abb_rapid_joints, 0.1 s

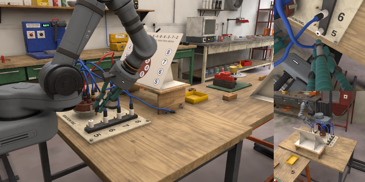R joints 50 -44 21 128 12 73 -107, 344 5 133, -35 51 -79, 73 -38 -57, 20. Torso joints 733. Base. Camera -45 -748 446, 58 76 -29, 79 -61 -1
MoveAbsJ [49.6,-44.2,20.8,127.7,12.0,73.4,-106.6], vmax, fine, tool0;
g_MoveTo 19.6;
Set_torso [732.6];
Set_base [0.0,0.0,0.0];

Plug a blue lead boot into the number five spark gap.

MoveAbsJ [53.5,-46.2,19.6,130.3,18.0,73.4,-126.1], vmax, fine, tool0;
g_MoveTo 0.2;
